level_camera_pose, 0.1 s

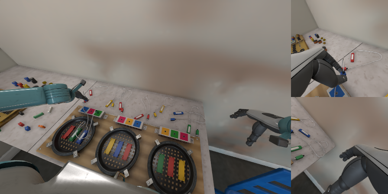R 400 390 175, 0 100 0, 10 0 99, 96, tips 15 -12 123, 21 106 124, 4 106 125. L -364 432 384, 22 91 34, 84 0 -54, 1, tips 15 -36 124, 16 -58 125, 7 -45 63. Base. Head 16 48. Camera 524, 0 74 67, 100 0 0
R600597294500600500510500599096t500500500i500500500m500500500 L409608346522591534584500446001t500500500i500500500m500500500 B500500500 E500500

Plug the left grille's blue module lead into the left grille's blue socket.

L407611343531583546583500444000t502495498i501505498m500500501 E499500
